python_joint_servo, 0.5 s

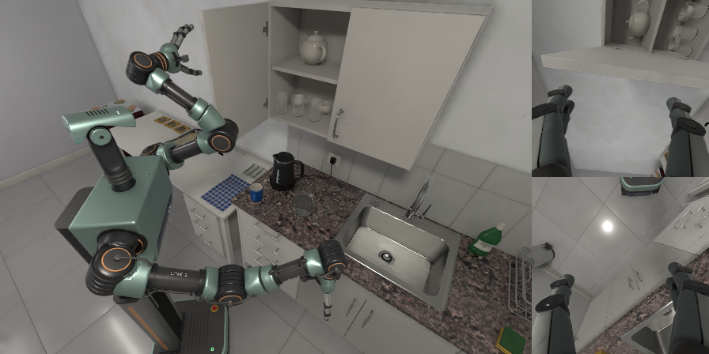R joints 57 0 58 0 -115 -90, 657 -239 1162, 0 0 -100, 0 100 0, 126, tips 0 -75 146, 12 74 147, -12 74 147. L joints 109 -12 121 -78 -110 -42, 271 391 1797, 56 83 0, 7 -4 -100, 126, tips 0 75 145, 12 -74 147, -12 -74 146. Torso joints 890. Camera 430 -591 2010, 8 76 -65, 99 -11 0
right.servo_j([0.996, 0.000, 1.019, 0.000, -2.014, -1.570])
right.gripper.move(0.126)
right.move_thumb(0.000, -0.075, 0.146)
right.move_index(0.012, 0.074, 0.147)
right.move_middle(-0.012, 0.074, 0.147)
left.servo_j([1.910, -0.214, 2.113, -1.355, -1.911, -0.733])
left.gripper.move(0.126)
left.move_thumb(0.000, 0.075, 0.145)
left.move_index(0.012, -0.074, 0.147)
left.move_middle(-0.012, -0.074, 0.146)
torso.move(0.890)

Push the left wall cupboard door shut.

right.servo_j([0.998, 0.000, 1.014, 0.001, -2.011, -1.570])
left.servo_j([1.809, -0.061, 2.121, -1.232, -1.924, -0.640])
